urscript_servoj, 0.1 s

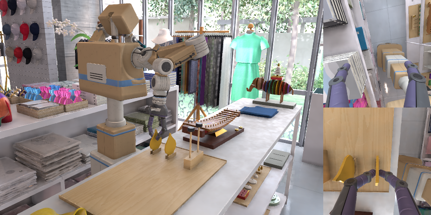R joints 147 71 53 126 59 -2 -31, -171 -524 83, -14 -2 -99, -13 99 0, 2, tips 0 -10 146, 0 9 147. L joints 129 34 -104 117 -84 32 -100, 333 239 254, 0 0 -100, 0 -100 0, 126, tips 0 75 146, 0 -74 147. Torso joints 565. Base. Camera -943 -1289 498, 70 67 -25, 69 -72 1
servoj([2.5708, 1.2472, 0.9331, 2.2008, 1.0299, -0.0415, -0.5421]) # right
rq_move(251) # right
set_thumb([0.000, -0.010, 0.146]) # right
set_index([0.000, 0.009, 0.147]) # right
servoj([2.2598, 0.6017, -1.8152, 2.0383, -1.4591, 0.5628, -1.7409]) # left
rq_move(0) # left
set_thumb([0.000, 0.075, 0.146]) # left
set_index([0.000, -0.074, 0.147]) # left
set_torso([0.565])
set_base([0.000, 0.000, 0.0000])

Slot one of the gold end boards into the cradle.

servoj([2.5658, 1.2375, 0.9188, 2.2082, 1.0428, -0.0278, -0.5484]) # right
rq_move(255) # right
set_thumb([0.000, 0.005, 0.138]) # right
set_index([0.000, -0.013, 0.134]) # right
set_base([0.000, 0.000, -0.0002])
